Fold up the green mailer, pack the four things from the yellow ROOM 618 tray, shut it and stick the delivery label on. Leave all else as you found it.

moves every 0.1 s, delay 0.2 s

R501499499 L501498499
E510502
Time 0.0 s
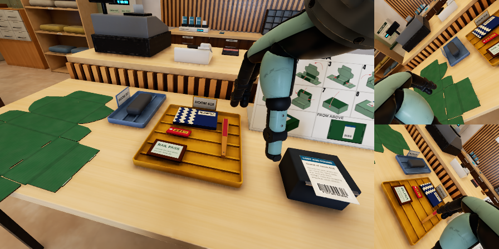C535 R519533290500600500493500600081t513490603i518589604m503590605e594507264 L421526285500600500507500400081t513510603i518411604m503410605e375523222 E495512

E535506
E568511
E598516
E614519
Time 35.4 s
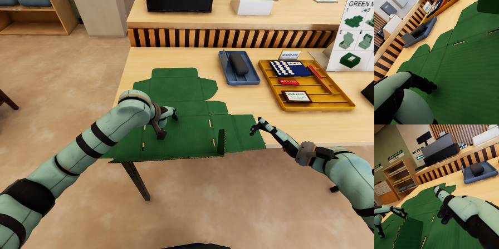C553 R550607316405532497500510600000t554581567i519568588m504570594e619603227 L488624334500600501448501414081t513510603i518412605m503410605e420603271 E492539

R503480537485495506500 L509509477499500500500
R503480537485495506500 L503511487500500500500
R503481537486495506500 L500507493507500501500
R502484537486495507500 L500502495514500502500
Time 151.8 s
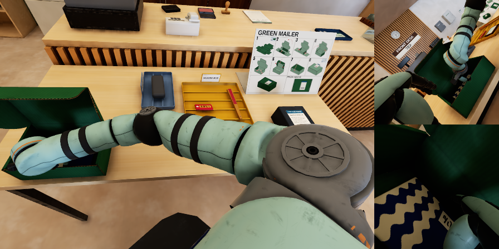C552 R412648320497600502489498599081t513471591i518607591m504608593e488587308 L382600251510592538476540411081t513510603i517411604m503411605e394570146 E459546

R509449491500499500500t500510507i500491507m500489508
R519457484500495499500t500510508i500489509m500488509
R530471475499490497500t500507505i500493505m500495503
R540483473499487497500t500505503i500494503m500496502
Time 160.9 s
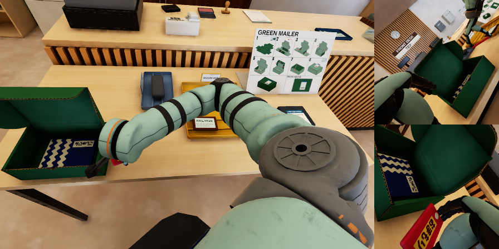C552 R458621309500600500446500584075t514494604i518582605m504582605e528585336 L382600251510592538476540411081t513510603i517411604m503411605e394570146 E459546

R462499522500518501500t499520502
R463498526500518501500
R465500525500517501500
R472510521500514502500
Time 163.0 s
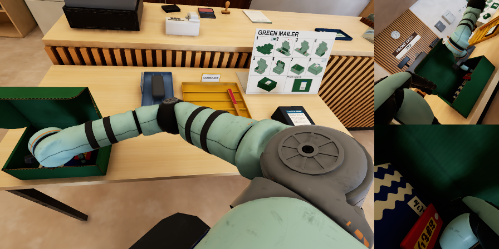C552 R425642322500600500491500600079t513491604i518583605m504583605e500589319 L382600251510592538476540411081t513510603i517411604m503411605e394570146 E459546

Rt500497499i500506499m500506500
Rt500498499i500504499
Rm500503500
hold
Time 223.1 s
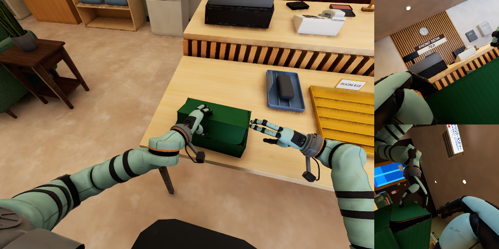C553 R553616320441557557435424509081t515492604i518589604m503590605e592622225 L512617333551576539478556420052t513492605i517429606m503425606e415619279 E515546

R510508505486498490500 Lt500498500i500501500
R506508505486499490500 Lt500499500i500500501
R503508505487499490500 Lt499500500i500499500m500502499
R500509506486498490500
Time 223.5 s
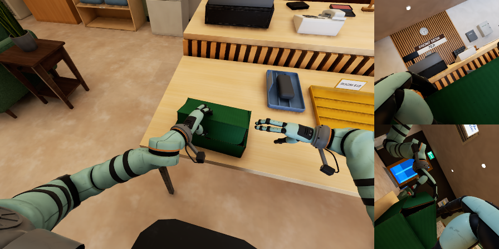C553 R559620322449576540425438521081t513490603i518589604m503590605e603613230 L512617333551576539478556420052t513492604i517429605m503426606e415619279 E515546

R498509506486498490500 L500499499m500501500
R497509506488499491500 Lt500501500
R496511505491499493500
R495513502495499496500 Li500499500
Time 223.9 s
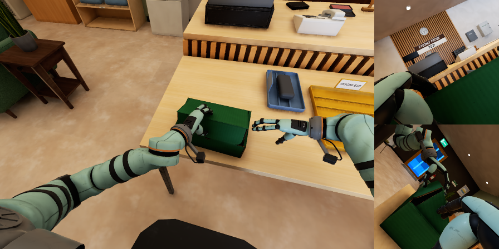C553 R560625324460589521416455531081t513490603i518589604m503590605e607605239 L512617332551576539478556420054t513493604i517428605m503425605e415619279 E515546

R495512501
R497507500
hold
hold
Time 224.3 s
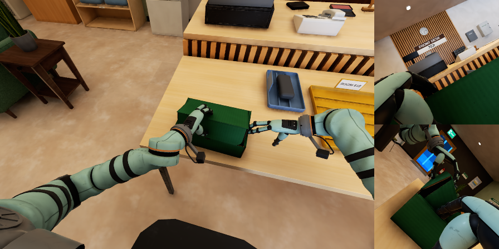C553 R559631325466593512413464534081t513490603i518589604m503590605e606604243 L512617332551576539478556420055t513494604i517427605m503425605e415619278 E515546

hold
Rm500498501 L500494501502504499500
L501489501503507499500
L501491503500505500500
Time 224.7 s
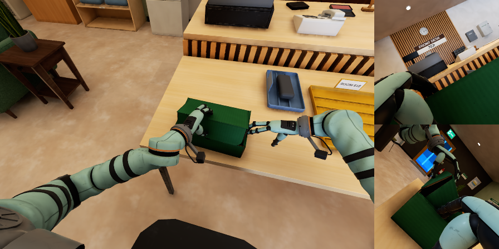C553 R559631325466593513413463534081t513490603i517589604m503591605e606604243 L512617333552576539477556420056t513494604i517427605m503425605e415619279 E515546

L502495505497502501500
Rm500498501 L502499506497500501500
L502502507t500499500
Rm501497501 L502503507498500500500
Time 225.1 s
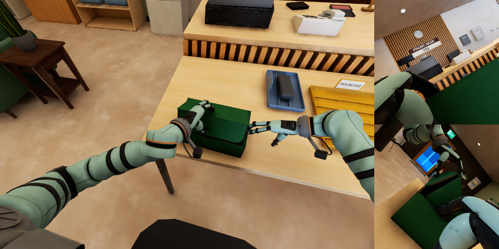C553 R559631325466593513413463534081t513490603i517589604m503591605e606604243 L513614334554577535472555421056t513495604i517427605m503426605e413615283 E515546

L502503507496500501500
L501501505
hold
Lt499498501
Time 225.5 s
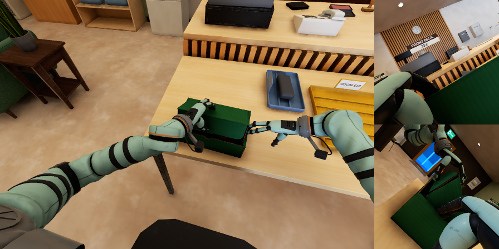C553 R559631326466593513413463534081t513490603i517589604m503590605e606604243 L514616337553579531472551419057t513496604i517427605m503426605e415614286 E515546

Lt499497501
Rm500496502 L500500500
L500504499
L499509498t498497500
L498510497503500499500e496504492
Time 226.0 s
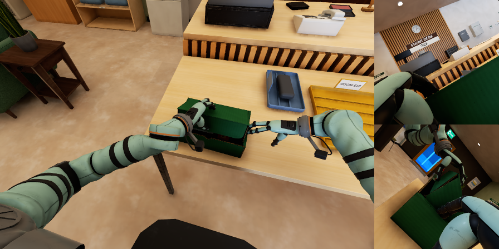C553 R559631326466593513413463534081t513490603i517589604m503590605e606604243 L514616337553579531472551419056t513495605i517427605m503426605e415614286 E515546

L498509495506500498500e495506488
Rm501496501 L498506496
Rm501496500 L499502498502500499500t498497499m500502500
Lm500503500
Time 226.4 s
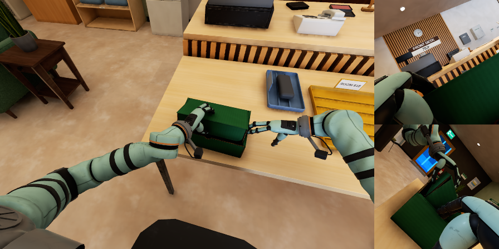C553 R559631326465593513413463534081t513490603i517589604m503590606e606604243 L514620336554576535473556422057t513495605i517427605m503425605e413616283 E515546

Lm500504500
R502499497m500495501 L499499500500500501500t498500500i500498500m500502500
R516488489500503499500 L498499499499502505500t498501500i500497500m500501500
R530476481500507500500 L497499498498503508500
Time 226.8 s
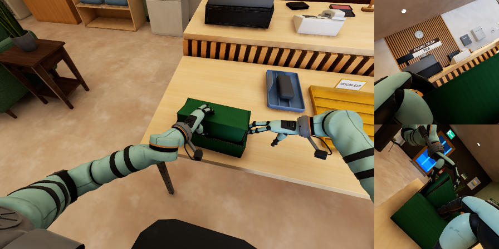C553 R559631325466593513413463534081t513490603i517589604m504590605e606604243 L514620335554576536473557422057t513495604i517426605m504424605e413616281 E515546

R532467477500511501500m500501500 L497498498498503509500t498503500i500496500m499499500
R528463476501514501500m500503499 L497499498499504510500i500498500
R524460475501516501500m500503499 L496499498499504510500t498506500i500496500m499497500
R522459475500517501500 L496499498498503510500t499503500i500498500m500499500
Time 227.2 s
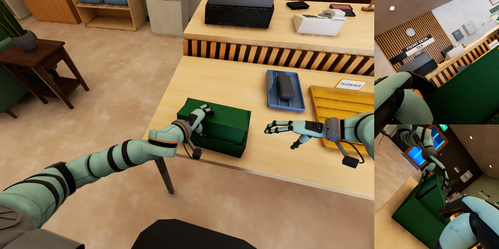C553 R572618316468593519420463547081t513490603i517589604m504587606e616599229 L512621335545583532461550423065t512499604i518422605m503421605e412612287 E515546

R521459475500518502500m500501500 L496499498498503510500t500506500i500495500m500495500
R519461477501517502500 L496498498498504510500t501502500i500497500m500497500
R511476486501510501500 L496499497498504510500t502504500i500495500m499494500
R502491495 L497499498498503510500t501502500e502487515
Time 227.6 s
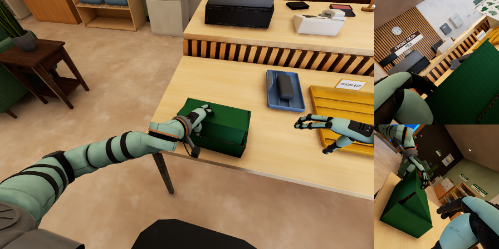C553 R582601306473592528436461566081t513490603i517589604m504589605e625588211 L511621334533590528450542424077t511505604i518416605m504416605e412607293 E515546

L497499499498503510500t501505499i500495499m500494500
L497500499497503510500m500495500
L497503497496502508500
L497506495495501506500
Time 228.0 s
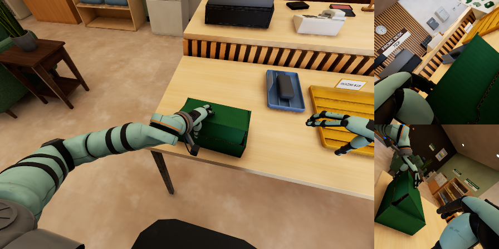C553 R583599305473592529438460568081t513490603i517589604m504589605e626586209 L509621333522594525442533426081t513509604i518409604m503409605e413603297 E515546

L498509495494500505500i500501500m500502500
L498511496495500504500i500502500m500504500
L499510497
L499509497i500501500m501504500
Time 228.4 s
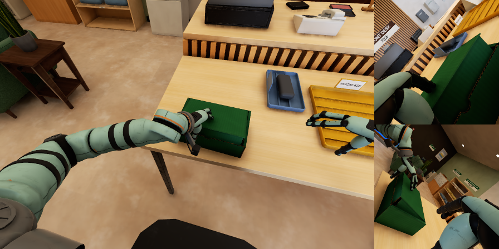C553 R582599305473592529438460568081t513490603i517589604m504589605e625586209 L508624331514597518439523424081t513511603i518409603m503407605e414601299 E515546

L498508497m501503501
L498507498m501503501
L499504499i501499500
Lm500503501
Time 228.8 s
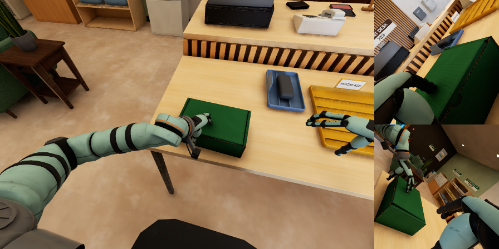C553 R582599305473592529438460567081t513490603i517589604m504589605e625586209 L508628330513598517438521424081t513511603i517412605m504409605e414603298 E515546

Lm500504501
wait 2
Li499500500
hold
R498498500 L499500500499500500500
Lm500505501
L500499499
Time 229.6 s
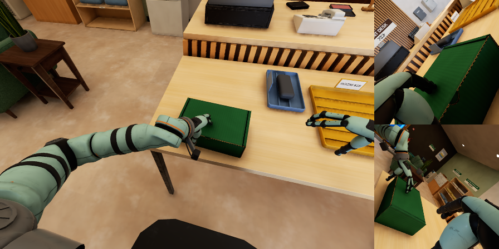C553 R582599305473592529438460568081t513490603i517589604m504589605e625586209 L508629331513598517438521424081t513511603i518411604m504409605e414603298 E515546

hold
L499499499
Lm500504501
Rm500494500
Ri498500500m500472495
Ri496500500m501454477
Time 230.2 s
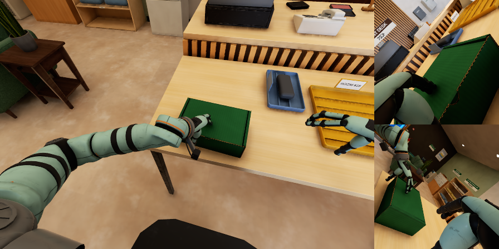C553 R582599305473592529438460568081t513490603i517589604m504589605e625586210 L508629331513598516438521424081t513511603i517411604m504410605e414603298 E515546

Rm501458464
Rm500478468
Rm500494481
Rm501498494
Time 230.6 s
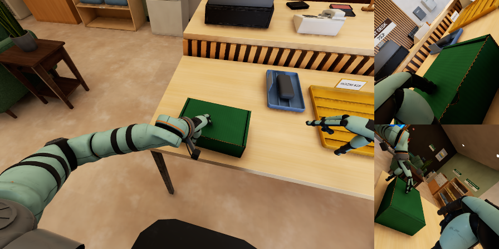C553 R582599305473592529438460568061t513490603i514589604m504538572e625586210 L508629331513598516438521424081t513511603i517411604m504410605e414603298 E515546

Ri499500500m501499495 Lm499505500
R503498498500501500500t500502501i499498501 L499495500t500497501i500503501m500505500
R521498490503505501500t500507501i499492501e497505481 L499478502t500492501i500508501m500509500
R539498481506510501500t500512501i500489501e493508464 L500460508499500501500t500488501i500511501m500511500
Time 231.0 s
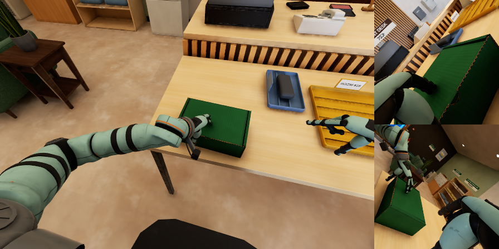C553 R582599305473592529438460568060t513490603i513589604m505537564e625586210 L508629331513598516438521424081t513511603i517411604m503412605e414603298 E515546

R548498477507512501500t500511500i500488500e490509460 L507463522496499503500t500488500i500512500m500512500
R550498477507513502500t500509500i500488500e488510464 L515474537494498505500t500488500i500511500m500512500
R550499478506513502500t500505499i500487500e486512469 L518481546493497505500t500488500i500511500m500512500
R549499479506513501500t500504498i500487500e485512474 L518483548493497505500t500487500i500511500m500512500
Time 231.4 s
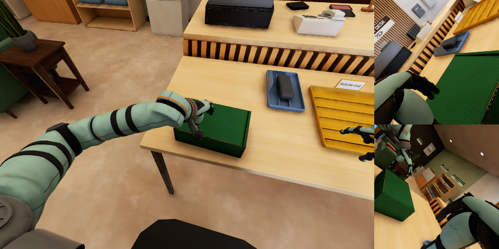C553 R600599298476588541449453572041t513502606i513575605m506537562e623589197 L510616338510599512438516423060t513497604i517425606m503425605e418596305 E515546

R548498478507513501500t500509499i500495500 L517484547494497505500t500496500i500504500m500501500
R548497477507513501500t500510500i500495500 L516485543495498504500t500491499i500505499m500503499
R549497477507513501500t500507500i500499500 L509489526497499502500t499500500i500503500m500503500
R549498478507513501500t500506500i501490499m500500499 L502495508t500497500i500504500m500505500
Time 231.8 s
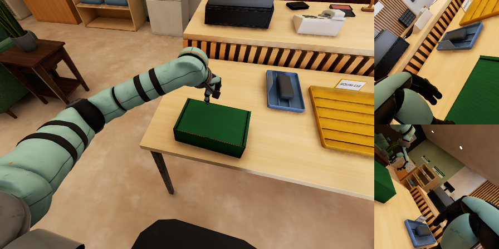C553 R622598288483583553465444575027t513510604i513563605m506537562e616595184 L518610358501600502441502419038t513486605i517435606m503435605e433585315 E515546

R548498478507513501500t499500500i500499500m499500500 Lt500493499i500505499m500502500
R547497478507513501500t500501500i500499500 Lt502479495i500514497m500506498
R548497478507513502500t501513498i501491498m500500499 Lt500499500i500501500m500501500
R549498479507513502500t500502500i500502500m500500501 Li500496501
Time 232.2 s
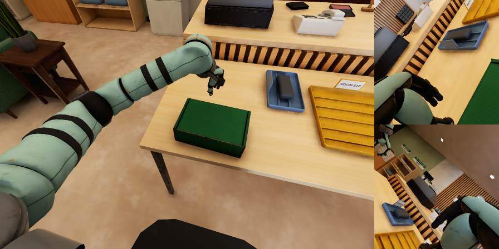C553 R644598279493576564481436574019t513516605i513558605m505537562e611599180 L520608363500600500441500419026t513479604i517442605m503439605e439581317 E515546

R549498479507513501500t499500500m500500501 Lt499510502
R548499480507514501500i499506501m500500501
R544505490507515502500
R538514503508516502500
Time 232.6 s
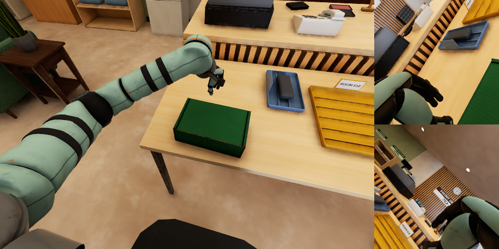C553 R666597270503569573497427569016t513520604i513559605m505537563e610601182 L520608363500600500441500419027t513480604i517441605m503440605e439581317 E515546

R527523520508515501500
R515528531506513501500
R505518523503509500500
R500505509501504500500
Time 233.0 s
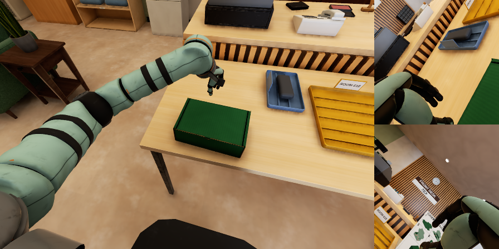C553 R682605274517560578513420559017t512519604i513560605m505537563e610607193 L520608363500600500441500419028t513481604i517440605m503440605e438581317 E515546

hold
hold
hold
hold
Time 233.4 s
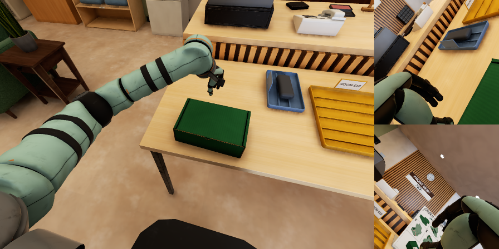C553 R683608278521559578516419557017t512519604i513560605m505537563e608610198 L520608363500600500441500419028t513481604i517440605m503440605e439581317 E515546

L499499500
L498499501
hold
hold
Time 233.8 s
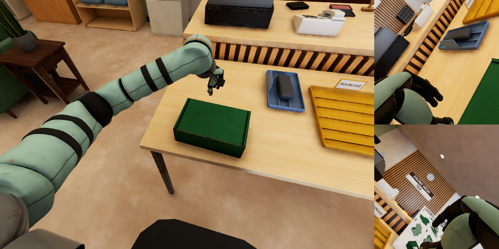C553 R683608278521559578516419557017t512519604i513560605m505537563e608610198 L520609363500600500441500419028t513481604i517440605m503440605e438581317 E515546

hold
B501497500
B505487500
B509474501
B514461501
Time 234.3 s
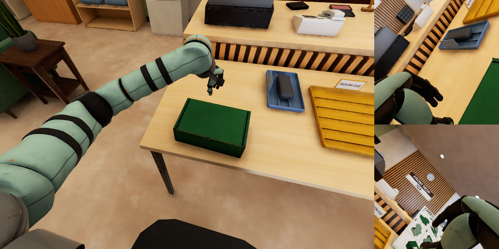C553 R683608278522559578516419557017t512519604i513560605m505537563e610610199 L520608363500600500441500419028t513481604i517440605m503440605e441581317 E515546

B517452501
B519447501
B519445501
B518448501
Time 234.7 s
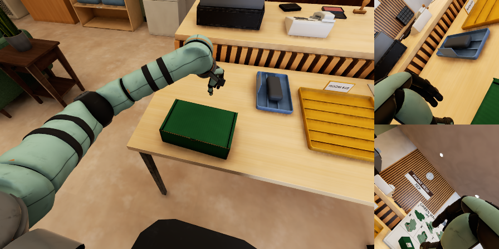C553 R684608279522559578516419557017t512519604i513560605m505537563e609610199 L521609364500600500441500419028t513481604i517440605m503440605e440581317 E515546

B516455501
B513464500
B508476500
B504490500
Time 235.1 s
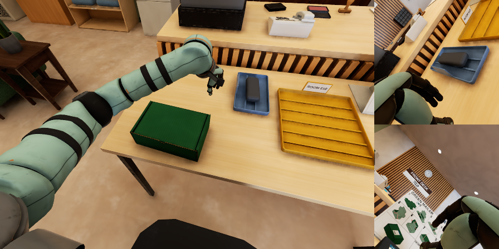C553 R682609278521559578516419557017t512519604i513560605m505537563e608610198 L519609363500600500441500419028t513481604i517440605m503440605e438581317 E515546

hold
L495498499
hold
hold
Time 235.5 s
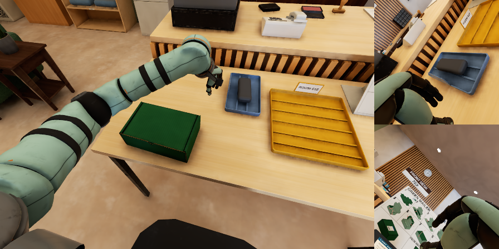C553 R682608278521559578516419557017t512519604i513560605m505537563e606610198 L518608363500600500441500419028t513481604i517440605m503440605e436581317 E515546

hold
hold
hold
hold
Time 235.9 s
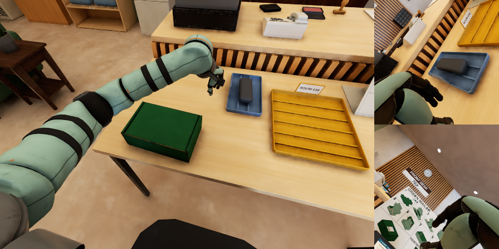C553 R683609278521559578516419557017t512519604i513560605m505537563e608610199 L520609363500600500441500419028t513481604i517440605m503440605e438581317 E515546

hold
E499500
E483498
E455496
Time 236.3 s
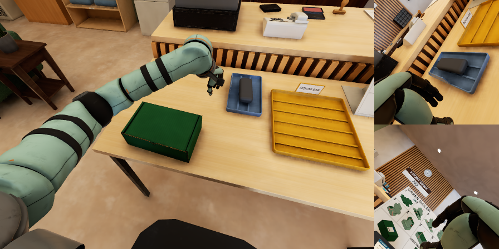C553 R683608278522559578516419557017t512519604i513560605m505537563e608610198 L520609363500600500441500419028t513481604i517440605m503440605e439581317 E515546

E420493
E391491
E373490
E369489
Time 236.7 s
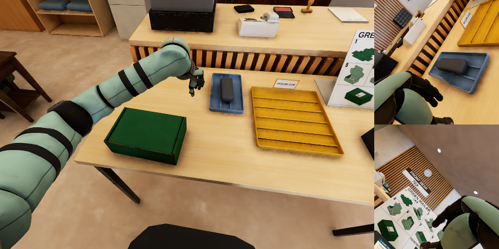C552 R668609317504559581504419559017t512519604i513560605m505537563e612611223 L490609364500600500460500408028t513481604i517440605m503440605e421582302 E503545

E381490
E406492
E442495
hold
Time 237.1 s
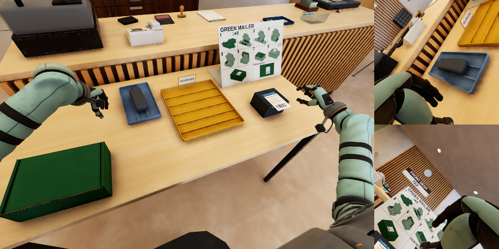C549 R607610386466559573475419554017t512519604i513560605m505537563e601612276 L427610344500600500508500400028t513481604i517440605m503440605e396583256 E475542

hold
hold
hold
hold
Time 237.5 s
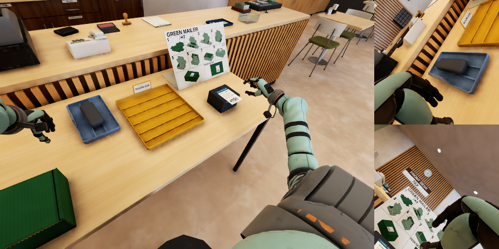C548 R574610404452559565465419548017t512519604i513560605m505537563e590612295 L406611328500600500528500404028t513481604i517440605m503440605e392583235 E463541

hold
R500518498
R500538498
R499540498
R499533499
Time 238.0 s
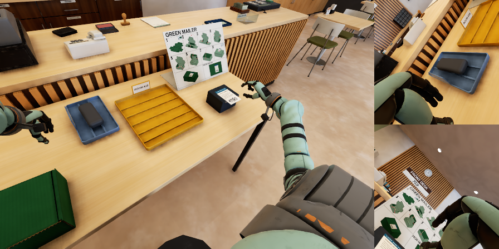C547 R573619404452559565465419548017t512519604i513560605m505537563e586615296 L406611327500600500528500404028t513481604i517440605m503440605e392583235 E463541

R498524502
R495516505
R492508508500501499500
R492501509
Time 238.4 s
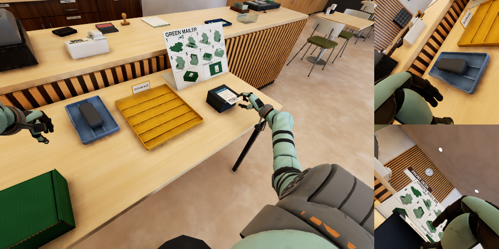C548 R572631405452559565465419547017t512519604i513560605m505537563e582616298 L406611327500600500528500404028t513481604i517440605m503440605e392583235 E463541

R495497505
R498497501500500500500
hold
Rt501503500i500497500
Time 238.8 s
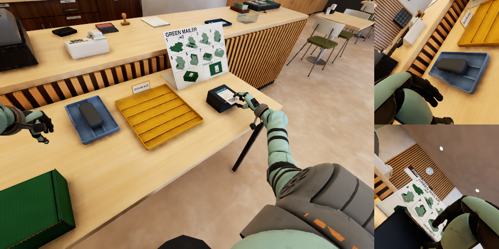C548 R570632408452559565465419548017t512519604i513560605m505537563e579615302 L406611327500600500528500404028t513481604i517440605m503440605e392583235 E463541

Rt501505500i500495500
Rt500505500i500495500
Rt500504500i500495500
Rt500503500i500495500
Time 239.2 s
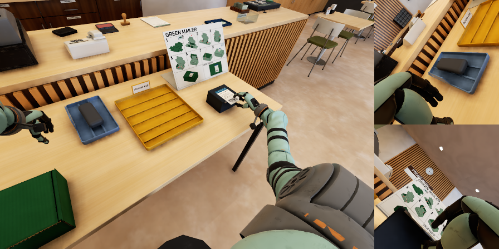C548 R570632408452559565465419548011t513523604i513556605m505537563e579615302 L406611327500600500528500404028t513481604i517440605m503440605e392583235 E463541

Rt500503500i500495500
Rt500504500i501495500
Rt500504500i501495500
Rt500504500i501495500
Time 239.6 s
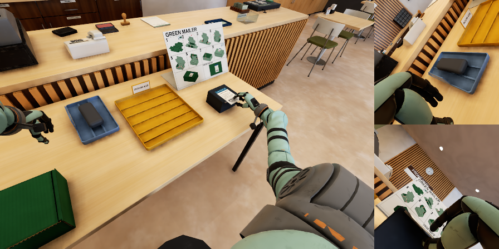C548 R570632408452559565465419548005t513526604i513551606m505537563e579615302 L406611327500600500528500404028t513481604i517440605m503440605e392583235 E463541

Rt499504500i500495500
Rt499504500i500495499
Rt500504500i500499499
Rt500505500
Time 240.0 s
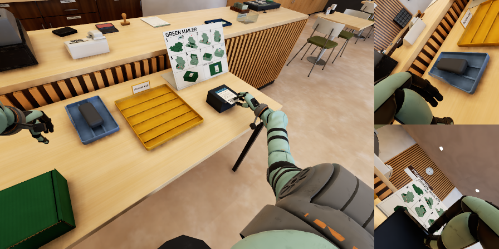C548 R570632408452559565465419548000t513530605i514546606m505537563e579615302 L406611327500600500528500404028t513481604i517440605m503440605e392583235 E463541

Rt501504499i501494499m500500499
Rt501507497i502489497m500500497
Ri502488496
Rm500500497
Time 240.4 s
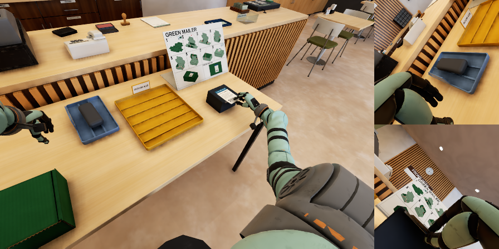C547 R570632408452559565465419548000t513532605i514546606m505537562e579615302 L406611327500600500528500404028t513481604i517440605m503440605e392583235 E463541

Rt501509497i501493497m500500497
hold
Rm500500497
hold
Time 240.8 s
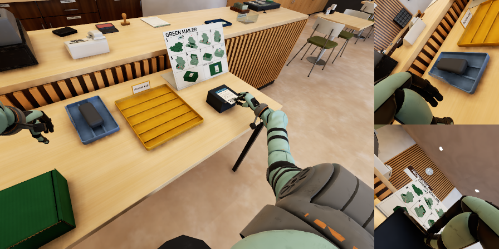C548 R570632408452559565466419547000t513531604i514542605m505537558e579615302 L406611327500600500528500404028t513481604i517440605m503440605e392583235 E463541

R500498498
R500493498m500500498
R501488497
R502483495
